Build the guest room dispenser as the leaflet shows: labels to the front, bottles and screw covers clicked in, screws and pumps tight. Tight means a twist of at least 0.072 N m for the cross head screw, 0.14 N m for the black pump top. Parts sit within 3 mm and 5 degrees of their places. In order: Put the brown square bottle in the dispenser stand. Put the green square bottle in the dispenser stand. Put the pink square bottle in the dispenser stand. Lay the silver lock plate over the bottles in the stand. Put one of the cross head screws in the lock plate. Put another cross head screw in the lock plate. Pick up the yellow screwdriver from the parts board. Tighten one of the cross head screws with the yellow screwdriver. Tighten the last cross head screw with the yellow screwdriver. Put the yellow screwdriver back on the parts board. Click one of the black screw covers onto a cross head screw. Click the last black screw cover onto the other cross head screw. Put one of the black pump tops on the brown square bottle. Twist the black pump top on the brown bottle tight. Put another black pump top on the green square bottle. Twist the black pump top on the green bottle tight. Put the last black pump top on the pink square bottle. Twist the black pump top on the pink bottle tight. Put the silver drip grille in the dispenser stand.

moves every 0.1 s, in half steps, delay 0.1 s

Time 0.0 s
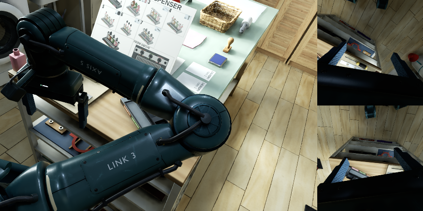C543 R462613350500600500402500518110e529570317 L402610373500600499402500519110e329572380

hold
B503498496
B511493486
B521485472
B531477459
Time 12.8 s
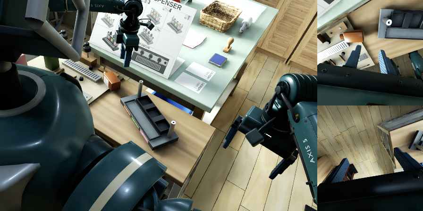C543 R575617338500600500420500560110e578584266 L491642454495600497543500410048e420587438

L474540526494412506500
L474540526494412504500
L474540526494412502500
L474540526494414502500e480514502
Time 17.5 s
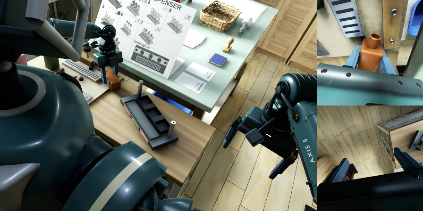C543 R575617338500600500420500560110e578584266 L477679469513598483580500560044e409610436

Le500536490
L500500500e502538488
Le506536488
Le508536486
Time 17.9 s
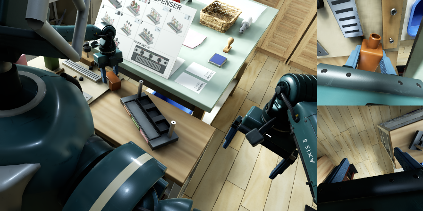C543 R575617338500600500420500560110e578584266 L477679469513598484580500560044e409618434

Le510536486
L500496500e508528488
L500490500e504512494
L500480500502502500500
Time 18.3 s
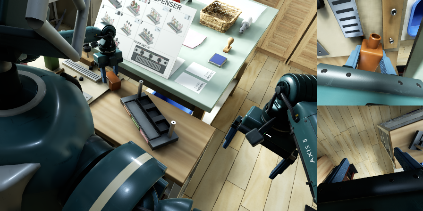C543 R575617338500600500420500560110e578584266 L477678469513598484580500560044e411625431

L498470496504506502500
L496464490510516506500
L496464484516526510500
L496474478524534512500
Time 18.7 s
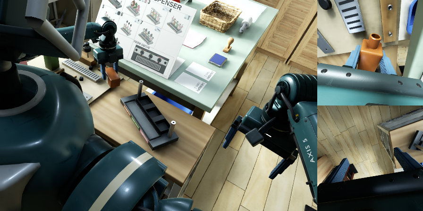C543 R575617338500600500420500560110e578584266 L476672467509599488585499553044e410623432

L496486474530542514500
L496494472534548512500
L496494472534550510500
L498494470536550508500
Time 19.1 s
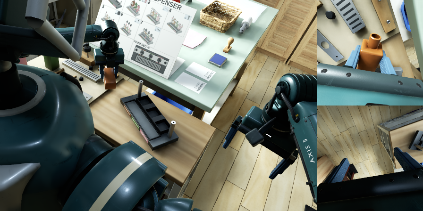C543 R575617338500600500420500560110e578584266 L476669462500600509597498524044e406621432

L500494470536548504500
L502494470538550500500
L504492470538550496500
L506492470536548494500
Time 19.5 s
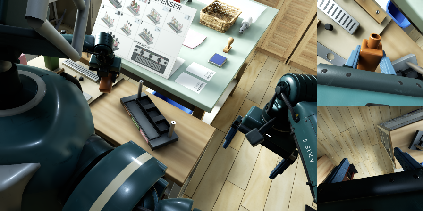C543 R575617338500600500420500560110e578584266 L476668456506594535599498488044e399621431

L508492470534548492500
L508490468534548488500
L508492466534548484500
L508494472526540486500
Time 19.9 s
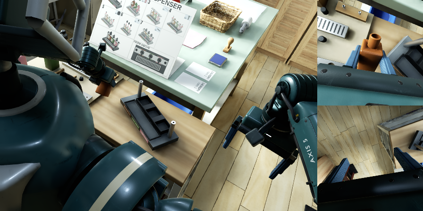C543 R575617338500600500420500560110e578584266 L477666449531579553587499451044e386620428

L506496484514524490500
L502498492506512494500
L502500494504508496500
L502500494504508496500
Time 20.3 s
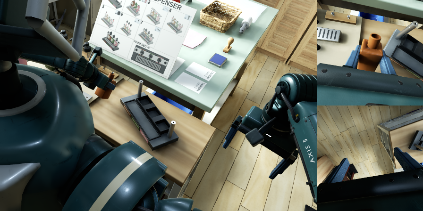C543 R575617338500600500420500560110e578584266 L478665446541573554580499440044e381619426

L502498494506508496500
L502498494506508496500
L500498494504506496500
L500500494504506496500
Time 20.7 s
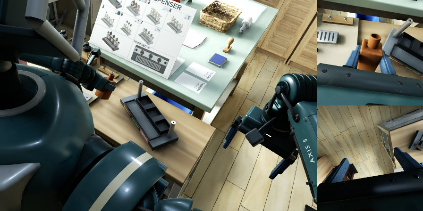C543 R575617338500600500420500560110e578584266 L479665445546570554577499436044e379618425

L510498488504510496500e492530482
L518496484504514496500e492572460
L506498492504508496500e486596436
L502496496506508494500e491614412
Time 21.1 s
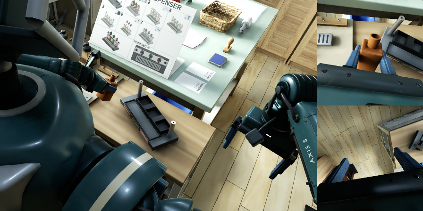C543 R575617338500600500420500560110e578584266 L481664442552568552571498430044e377625421

L500498496508510494500e507636378
L490504498506508494500e507612380
L486506500506506494500e493550426
L496502496508508494500e484508470
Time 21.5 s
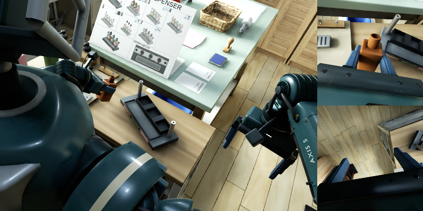C543 R575617338500600500420500560110e578584266 L479665442558563551567498426044e377649400

L502498492508510494500
L504498488506512494500
L502500488504512492500
L504502484506516488500
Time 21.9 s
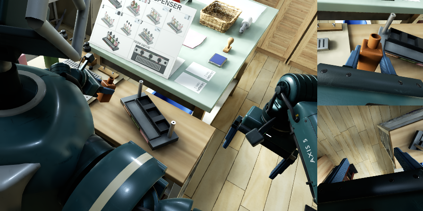C543 R575617338500600500420500560110e578584266 L480665440565558550561499421044e373649396

L506502472512532480500e456480476
L510502460516544472500e448472472
L510502452516550466500e450456492
L508502454514548466500
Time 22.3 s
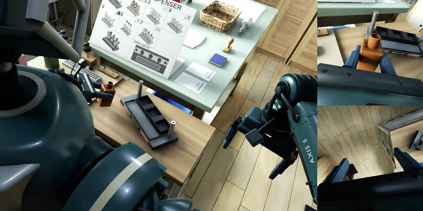C543 R575617338500600500420500560110e578584266 L481665433583543536541498409044e365645392

L506504460510540470500
L502504472508530476500
L500504482504520484500
L498504490502512492500
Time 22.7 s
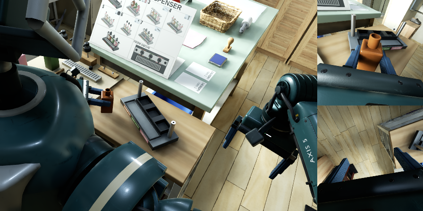C543 R575617338500600500420500560110e578584266 L482666426597522514514500401044e360628404

hold
hold
L500504500
L500508500
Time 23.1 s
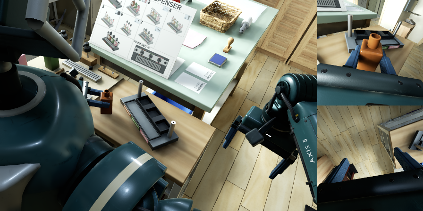C543 R575617338500600500420500560110e578584266 L482667425597521512512500401044e360626406

L500512498
L500514498
L500514500
L500512502
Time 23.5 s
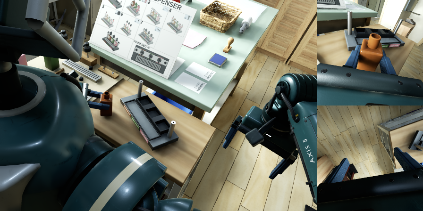C543 R575617338500600500420500560110e578584266 L482669425597521512512500401044e361627406

L500508500
L500506500
hold
L500506500500500502500
hold
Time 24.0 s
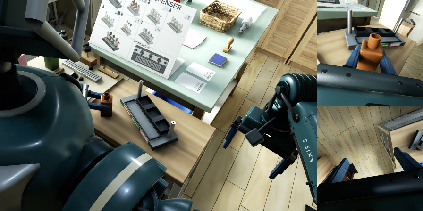C543 R574617338500600500420500560110e578584266 L482670425597521511512500401044e361627406

hold
L498504500
L498502500500500500516
hold
hold
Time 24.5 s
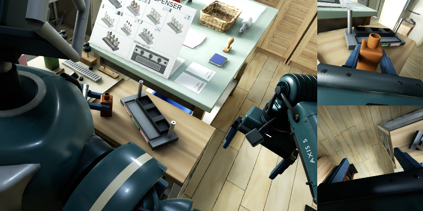C543 R575617338500600500420500560110e578584266 L482670425597521511512500401050e361627406

hold
hold
hold
L490496500
L476492498
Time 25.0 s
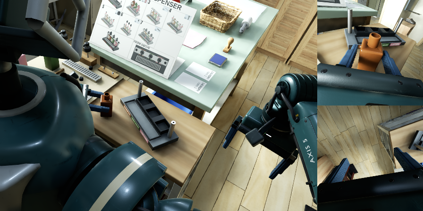C543 R575617338500600500420500560110e578584266 L481670425597521511512500401060e361626406

L460486494
L454484492
L468482496
L488478498
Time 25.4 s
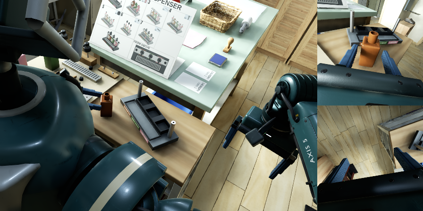C543 R575617338500600500420500560110e578584266 L473667424597521512512500401060e356620405

L500464500
L502452500
L500464500500500502500
Le500478510
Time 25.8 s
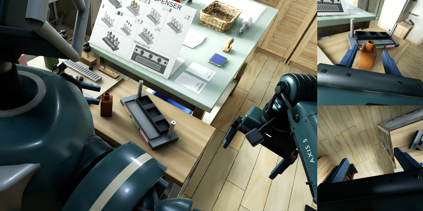C543 R575617338500600500420500560110e578584266 L473659424597521512512500401060e354614406

Le508482516
Le508480518
hold
Le504488510
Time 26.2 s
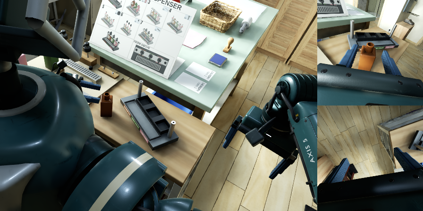C543 R575617338500600500420500560110e578584266 L473659424597522512512500401060e355609409

Le508488512
Le510486514
hold
Le506492508
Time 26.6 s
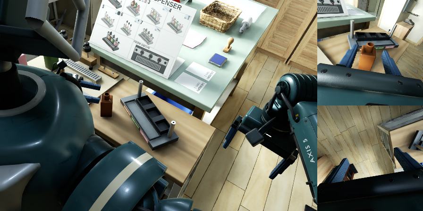C543 R575617338500600500420500560110e578584266 L473659424597522512512500401060e356607411

Le506488510
hold
Le504490508
hold
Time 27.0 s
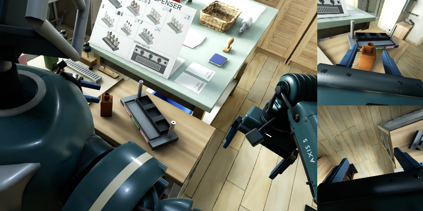C543 R575617338500600500420500560110e578584266 L473659424597522512512500401060e357605412

Le504490508
hold
Le508490510
hold
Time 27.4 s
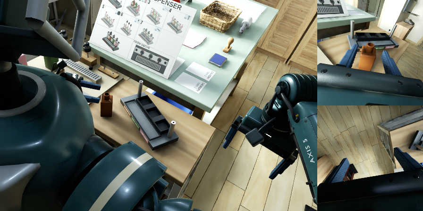C543 R575617338500600500420500560110e578584266 L473659424597522512512500401060e358603414

Le508490510
hold
L500498502500498500486e508490510
L500484514498492504500
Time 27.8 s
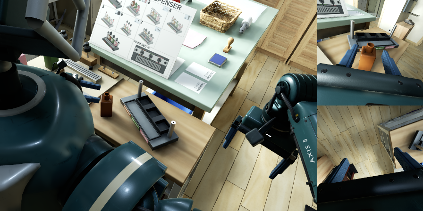C543 R575617338500600500420500560110e578584266 L473659424597522512512500401060e360601415

L500458532498482506500
L498458540496476510500
L496474546496472512500
L496490548494470512500
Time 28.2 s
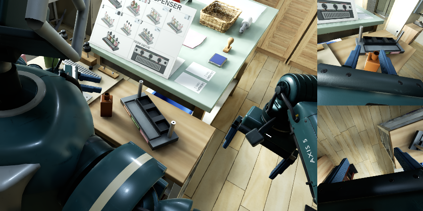C543 R575617338500600500420500560110e578584266 L473652431593527524525499403046e358598414

L494494550494470512500
L490498556492464516500
L484502564490456518500
L476506566486450520500
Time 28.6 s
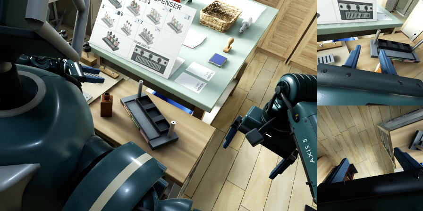C543 R575617338500600500420500560110e578584266 L471651442581538544548498412046e358597415

L466506564482444522500
L456506558478438522500
L448508546476434520500
L446508532474432518500e542492536
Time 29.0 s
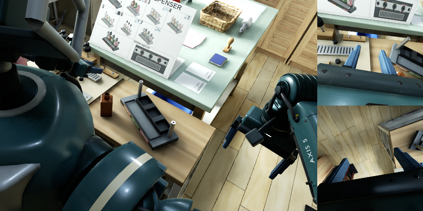C543 R575617338500600500420500560110e578584266 L462652456547557567583498444046e365597421

L446506516472432514500e548488536
L450504502470432510500
L456506486468434506500
L464504472468434502500
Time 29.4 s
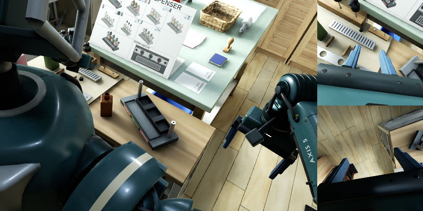C543 R575617338500600500420500560110e578584266 L453653457513572568598498482046e372595426

L474504462468432500500
L484502454470432496500
L498504446470432492500
L510504440470432488500
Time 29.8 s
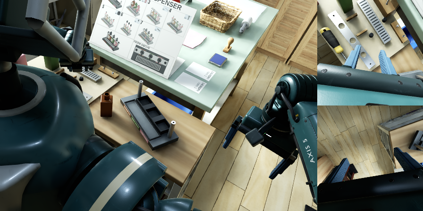C543 R575617338500600500420500560110e578584266 L448654449486586550596499529046e381595431

L524502438472432484500
L538500440474434482500e544500516
L552502442476436480500
L564500446478436478500e546498514
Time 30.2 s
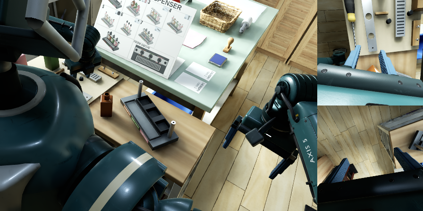C543 R575617338500600500420500560110e578584266 L454654436479595523571499570046e390596435

L572500453482436474500
L578500461486436474500
L578502471488442474500
L570504481490450478500
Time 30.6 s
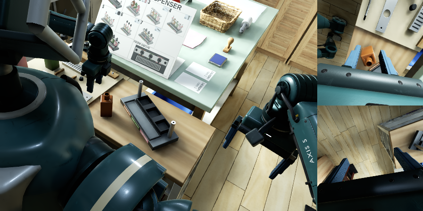C543 R575617338500600500420500560110e578585266 L469654427490599504532499595046e399597437

L552504490494464484500
L534504496498478490500
hold
L504502500
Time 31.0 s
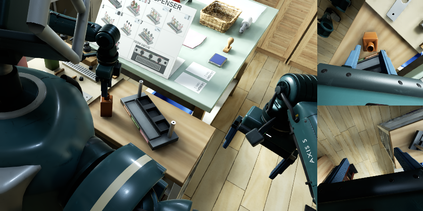C543 R575617338500600500420500560110e578585266 L479655425500600500510500600046e405600438

hold
hold
L498504500
L498510500500500498488
L498518500
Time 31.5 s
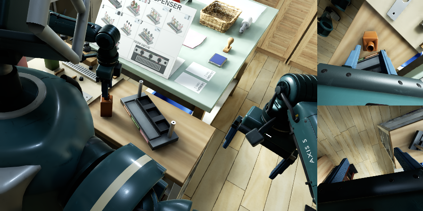C543 R575617338500600500420500560110e578585266 L479656425500600500510500600046e405600438

L500524500500500500500
L500526500
L500524500
L500518500
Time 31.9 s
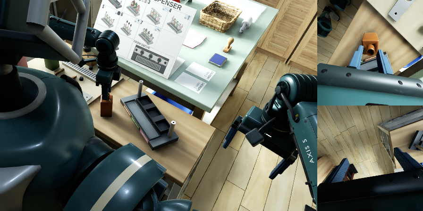C543 R575617338500600500420500560110e578585266 L479660425500600500510500600034e405602438

L500512500
L500506500
hold
hold
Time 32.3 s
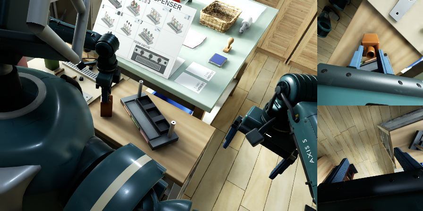C543 R575617338500600500420500560110e578585266 L479663425500600500510500600034e405603437

L500500500500500500467
hold
hold
hold
hold
